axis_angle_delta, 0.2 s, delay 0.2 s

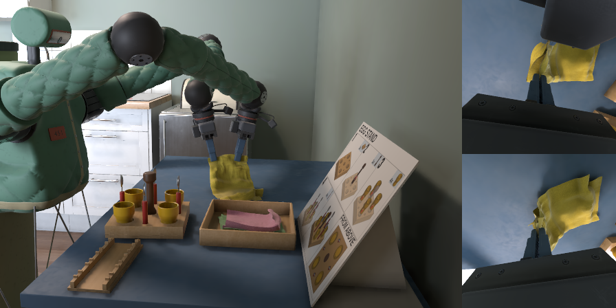R 717 93 97, -21 -9 -97, 38 -93 1, 3. L 643 63 99, 21 9 -97, 38 -92 0, 2. Base. Camera 994 -1276 419, -21 95 -22, 98 22 2

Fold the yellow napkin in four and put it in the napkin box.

right position: 1.2 -1.8 3.0; rotation: 0.12 -0.02 -0.99 2.0; gripper: 0.6
left position: 1.1 -1.6 2.9; rotation: -0.05 -0.12 -0.99 1.7; gripper: 0.0
base: 0.0 0.0 0.0
